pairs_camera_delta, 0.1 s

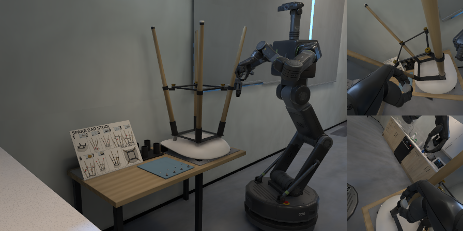R 475 -158 2195, -10 99 7, -21 5 -98, 18, tips 15 29 124, 24 61 126, 6 63 125, -10 43 55, -22 42 51. L 443 -244 1922, -9 97 21, 95 15 -26, 18, tips 15 -29 124, 24 -62 125, 7 -64 125, -10 -43 56, -22 -42 51. Base. Camera 1266, 0 -98 -21

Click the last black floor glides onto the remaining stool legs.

R: position x=-34 y=-47 z=+4 rotation rx=+0.5 ry=+4.0 rz=+0.3 grip=-15 thumb thumb_x=+2 thumb_y=+19 thumb_z=-6 index index_x=-2 index_y=-11 index_z=-4 middle middle_x=+0 middle_y=-8 middle_z=-3 ring ring_x=+0 ring_y=+0 ring_z=+0 little little_x=+0 little_y=+0 little_z=+0 | L: position x=-6 y=-32 z=+2 rotation rx=+0.0 ry=+1.4 rz=+0.8 grip=-15 thumb thumb_x=+1 thumb_y=-19 thumb_z=-6 index index_x=-2 index_y=+9 index_z=-3 middle middle_x=+0 middle_y=+10 middle_z=-5 ring ring_x=+0 ring_y=+0 ring_z=+0 little little_x=+0 little_y=+0 little_z=+0 | base forward=+0 left=+0 turn_left=+0.0
